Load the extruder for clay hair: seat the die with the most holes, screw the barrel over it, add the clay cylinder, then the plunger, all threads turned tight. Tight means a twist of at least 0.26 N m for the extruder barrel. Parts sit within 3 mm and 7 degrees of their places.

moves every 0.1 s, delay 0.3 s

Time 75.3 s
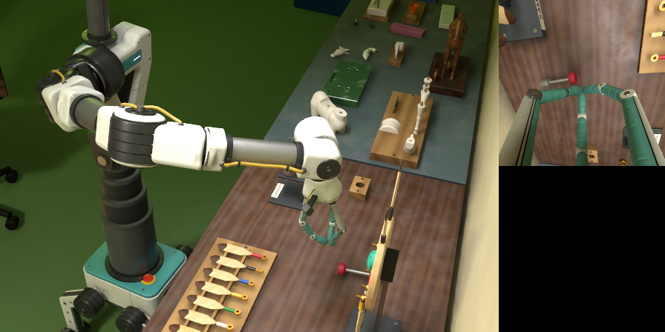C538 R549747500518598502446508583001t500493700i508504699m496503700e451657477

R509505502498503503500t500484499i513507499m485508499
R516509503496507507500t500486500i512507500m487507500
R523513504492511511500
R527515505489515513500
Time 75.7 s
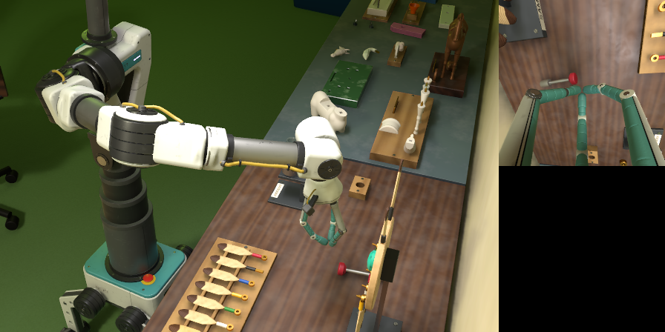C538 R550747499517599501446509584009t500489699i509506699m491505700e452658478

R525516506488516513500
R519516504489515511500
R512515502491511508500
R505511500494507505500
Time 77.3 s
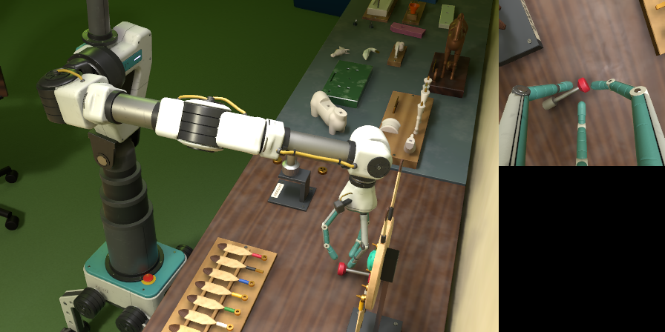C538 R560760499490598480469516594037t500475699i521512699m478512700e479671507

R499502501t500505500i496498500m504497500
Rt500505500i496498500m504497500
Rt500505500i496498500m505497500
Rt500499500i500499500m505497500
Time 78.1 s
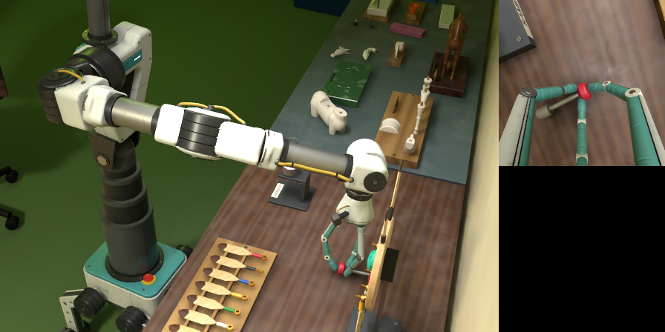C538 R560768497491598481469515594020t500484700i515509700m486508700e479675506

hold
R499493501500499500500t500510497i485490495m513494495
R498487502501497500500
R496475505503490498500
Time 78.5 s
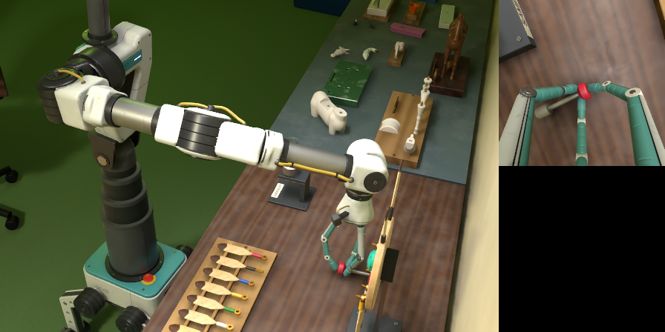C538 R560768497491598481469515594017t500486699i514509699m488506699e479675506

R494465509506481496500
R491457514508469493500
R488454518510460491500t500512496i483489493m515493494
R486455521510454489500t500513495i481488492m517492493
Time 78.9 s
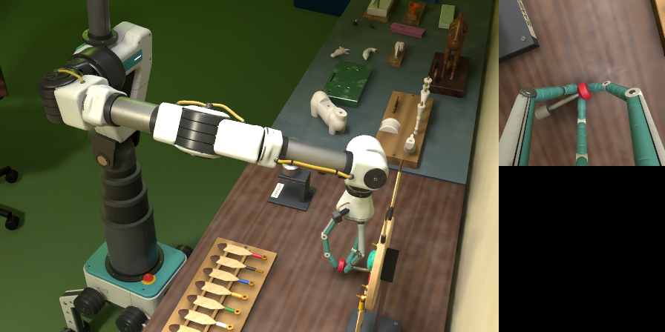C538 R560766498491598482467514593017t500486699i515509699m488507699e478672504

R486458523508451487500t500515495i478486491m519491492
R485462525506450484500
R485465525504450482500t500514495
R485467525501450480500i479487491
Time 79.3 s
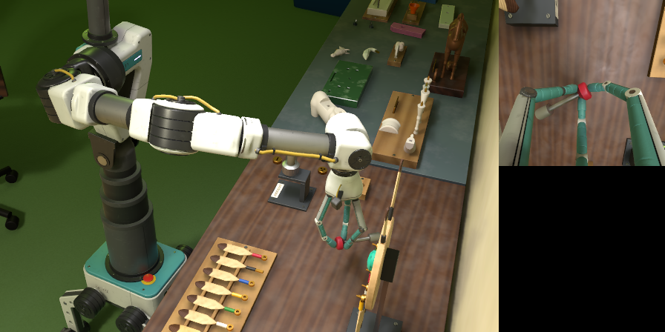C538 R557752503505599491434510575017t500486699i515509699m488507699e465660489

R486468525499451478500
R486470525496452476500
R486472525494453474500
R486473525491454471500
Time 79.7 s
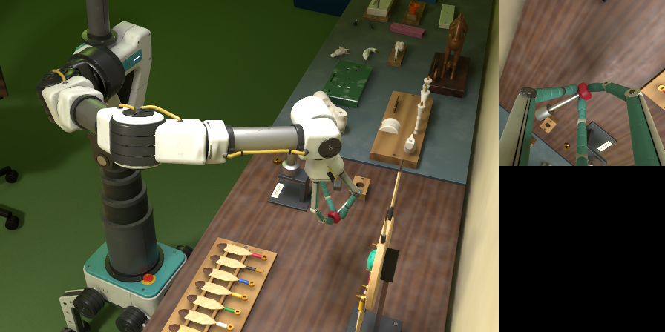C538 R553737513528595509405526518017t500487698i515509699m488507699e449658476

R486474525489455469500
R486475526487458467500
R485476527485460466500
R485476528483462464500e466525486
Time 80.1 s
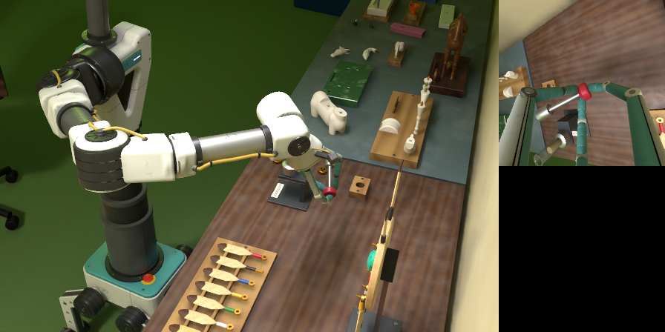C538 R550726523547585526424553463017t500487698i515509699m488507699e435664466

R486477528482464462500
R486477529480467461500
R486478530479471459500
R485477531478474458500
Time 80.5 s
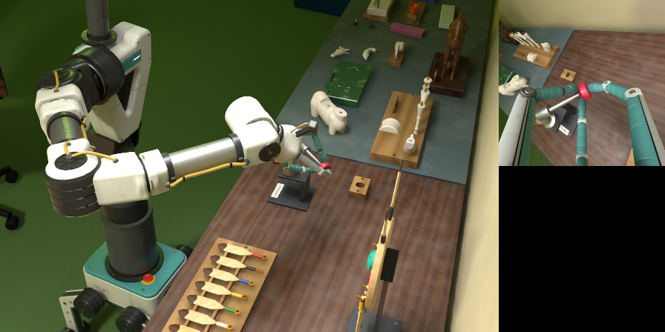C538 R546717533562567540479564426017t500487698i515509699m488507699e424672460

R485478533477477457500m519492492
R484478536476480457500e486525498
R484479538475483456500e490522499
R483481541476486457500
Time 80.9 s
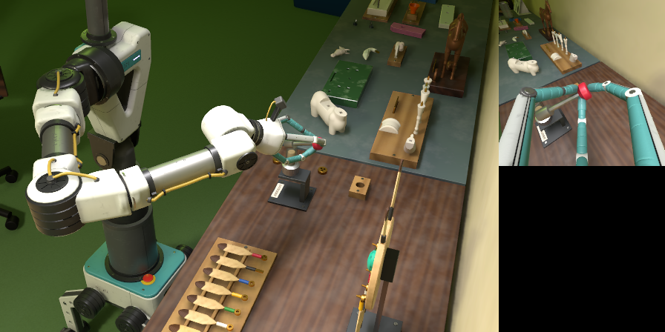C538 R541707543573545551536539415017t500487698i515509699m488507699e415681457

R482485543477489459500
R483494542481493466500
R485501538486496474500
R490508526492498485500
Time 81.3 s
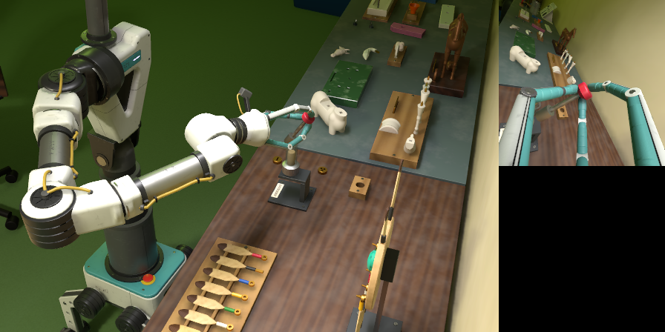C538 R536698556578520559562486422017t500487698i515509699m489507699e412688457

R495508515496499492500t501513496i478487490
R498505507
hold
hold
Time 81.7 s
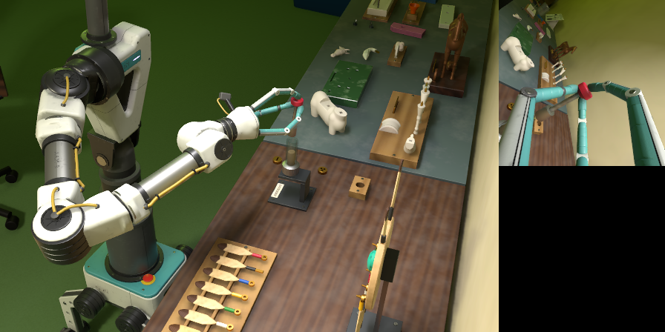C538 R531697568579504562555451433017t500487698i515509699m489507699e414702459

hold
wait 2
R499500503
hold
R499500504
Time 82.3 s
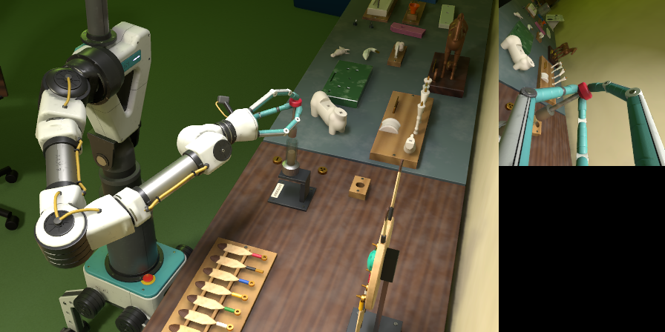C538 R531698569578502562554449433017t500487698i515509699m489507699e414704460

hold
Rt501513496i477487490m518492493
hold
R499500502
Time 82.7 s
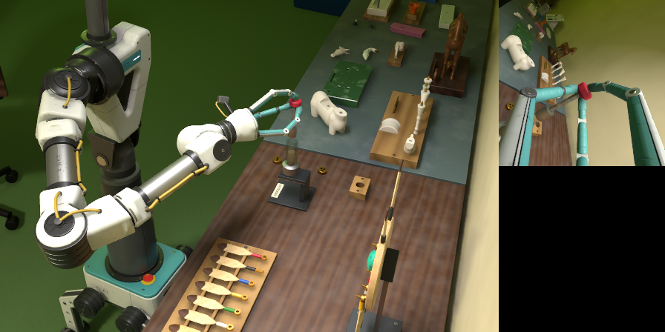C538 R531698570578502562554449433017t500487698i515509699m489507699e414705460

R499502502501500499500
R499504502
R498505502502500498500
R498505502502500498500
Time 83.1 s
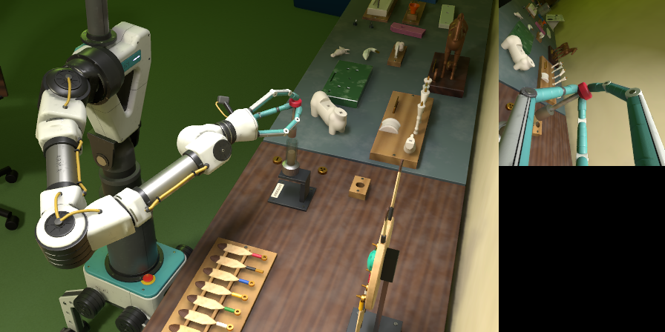C538 R531699570578502562554449433017t500486699i515509699m489507699e414705460

R498506502503500498500
R499506502t501513496
R500506502t501513496
R500505502t501513496m517493494
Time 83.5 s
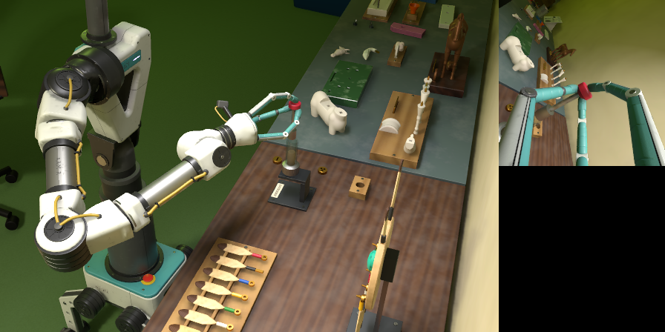C538 R530701570578499562553450432017t500486699i515509699m489507699e413708461

R499505502t501513496
R499505503t501512496
R499505503t501512496
R499505503t501512496
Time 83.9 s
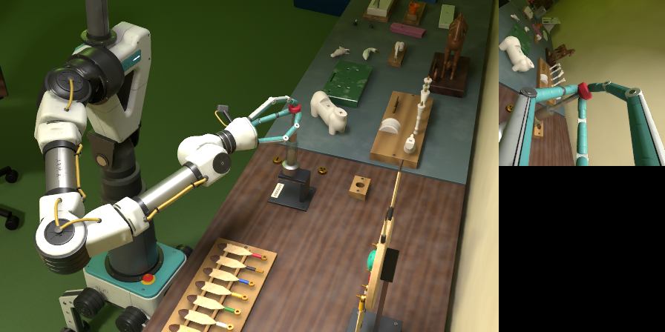C538 R530703570578498562553450431017t500487699i514509699m488507699e412710461

R499505502
R499505502
R499505502
R500505502
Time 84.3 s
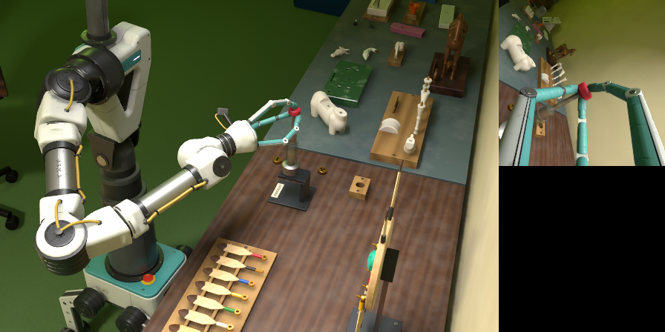C538 R530705570578498562553450431017t500487698i514509699m488507699e412712462

R500505502
R499505502
R499506502
R499506502
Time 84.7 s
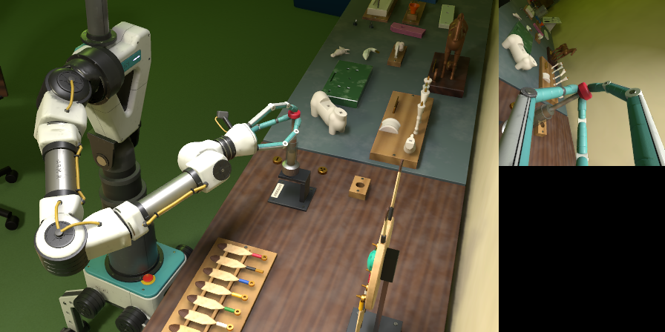C538 R530707570578498562553450431017t500487698i514509699m488507699e411712462

R500505502
R500505503
R499505503
R499505502
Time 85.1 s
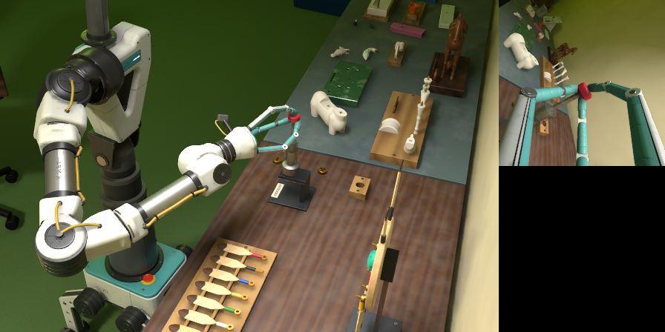C538 R530710570578498562553450431017t500487699i514509699m488507699e411713462

R499505502
R499505502
hold
R500498502
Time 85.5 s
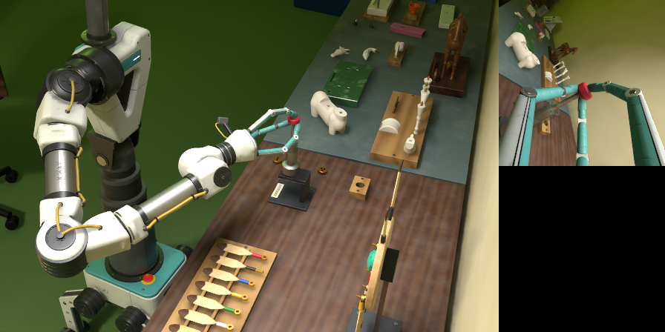C538 R530712570578498562553450431017t500487699i514509699m488507699e410714462

Rt501511496i476486489
Rt501511496
R499499502t501511496
Rt501512496
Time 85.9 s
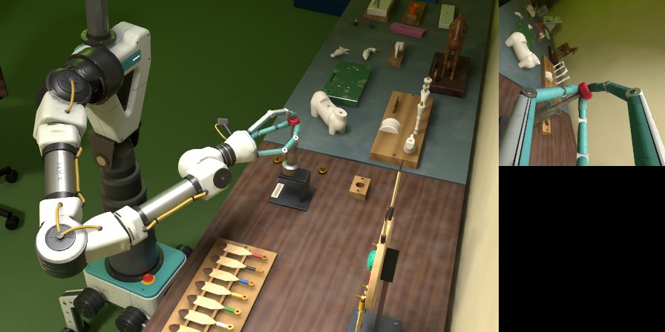C538 R530712570578497562553450431017t500487698i515509699m489508699e410715463

hold
R499499502500501500500t501507498i485492495m511496497
R499499503500502500500t500501500i497499500m502499500
R499499503500503500500t500499500i501500500m499500500
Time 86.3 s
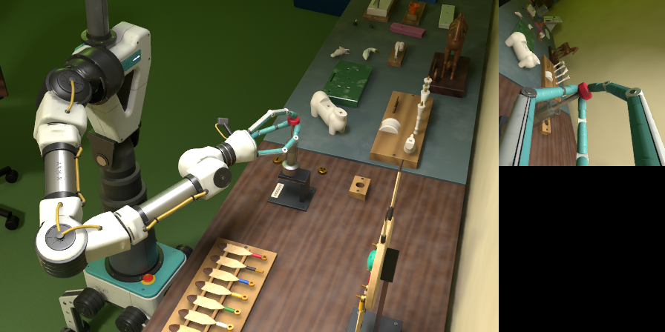C538 R530712570578498562553450431017t500487698i515509699m489507699e410715462

R499499503500503500500t500498500i501500500m499500500
R498499501500503500500t500498499i501501499m499501499
R495499499t500498500i502501500m498501500
R489497494t500493501i506503500m492505500
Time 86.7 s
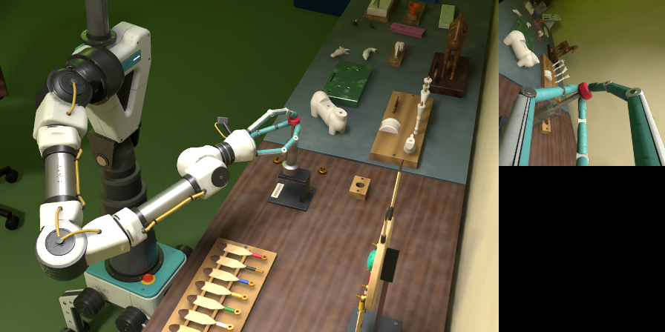C538 R530712570580498560551450430020t500485699i517510700m487508700e409719464

R480491487t500489501i508504500m489506500
R472481481i506503500
R468466480t500494500
R468458481
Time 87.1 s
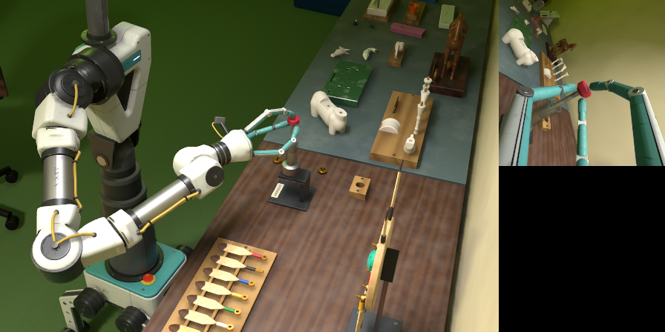C538 R528711568581498559550451429031t500480699i520512699m482511699e407722465

R472458485500500499500
R477466488
R484477493
R490487498500500500500
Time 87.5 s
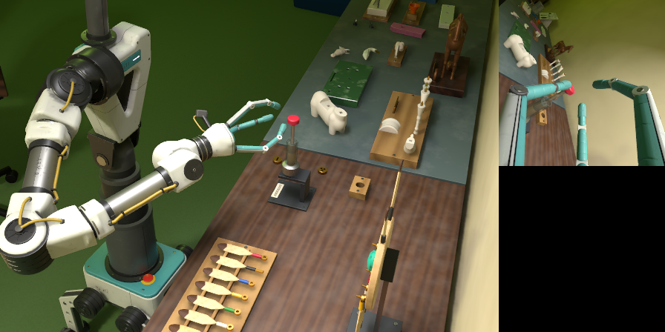C538 R519702561581498558550450429044t500472699i525514699m475514699e395708459

R496494501
hold
R500499504
hold
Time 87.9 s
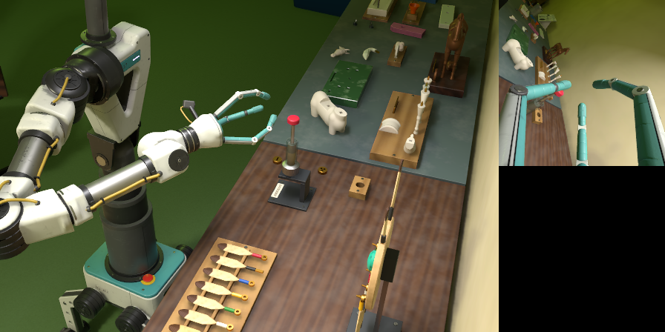C538 R512693556581497558549450429044t500471699i525514699m475515699e387694456

hold
hold
hold
hold
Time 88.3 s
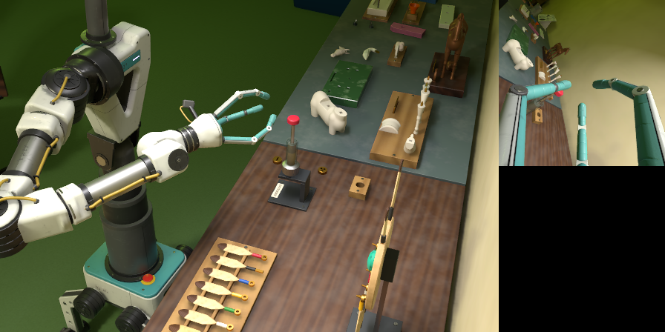C538 R512692556581497558550450429044t500471699i525514699m475515699e386693456

hold
hold
hold
hold
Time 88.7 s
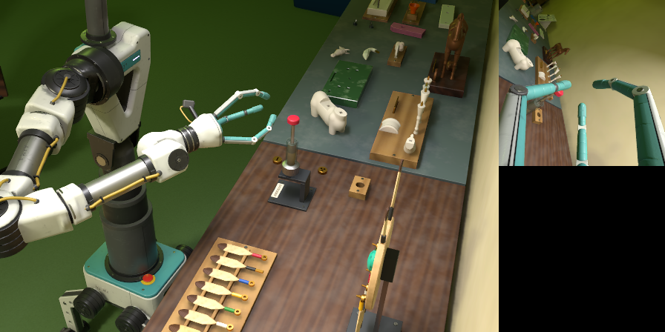C538 R512692556581497558550450429044t500471699i525514699m475515699e386693456

hold
hold
hold
hold
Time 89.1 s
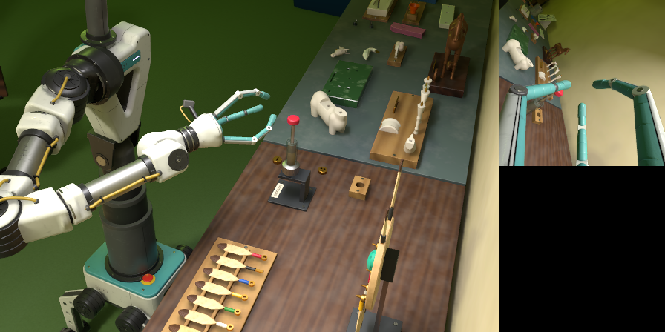C538 R512692556581497558550450429044t500471699i525514699m475515699e386693456

done
